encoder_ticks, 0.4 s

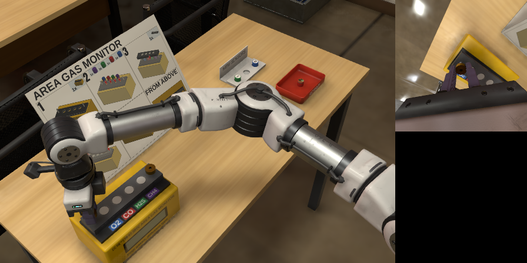R joints 11 94 -82 75 92 -98 -162, 784 272 154, 0 1 -100, 72 -69 0, 23. Torso joints 612. Base. Camera 276 502 925, 45 -51 -73, -77 -63 -4
2176,3122,1109,2906,3099,934,209,23,612,0,0,2048

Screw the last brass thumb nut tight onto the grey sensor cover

2169,3113,1104,2894,3090,941,190,12,612,0,0,2048
